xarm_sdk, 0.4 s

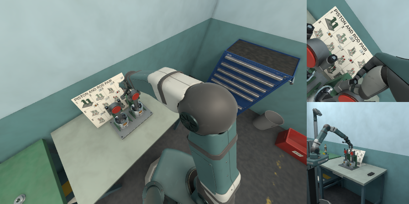R 327 555 308, 13 -3 -99, 28 96 0, 2, tips 16 34 124, 16 59 125, 6 44 71. Base. Head 26 55. Camera 5 205 841, 51 25 -82, 44 -90 0
arm.set_servo_cartesian([326.7, 554.7, 308.2, 179.8, 7.8, 163.7])
arm.set_gripper_position(20)
arm.move_thumb(15.5, 34.1, 123.7)
arm.move_index(16.1, 59.1, 125.1)
arm.move_middle(6.4, 43.7, 70.9)
base.move(0.0, 0.0, 0.0)
head.move(26.4, 55.1)

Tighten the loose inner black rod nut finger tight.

arm.set_servo_cartesian([326.7, 554.9, 309.2, 180.1, 7.4, 163.3])
arm.set_gripper_position(0)
arm.move_thumb(19.5, 68.9, 106.7)
arm.move_index(22.6, 23.4, 105.3)
arm.move_middle(6.4, 43.8, 66.8)
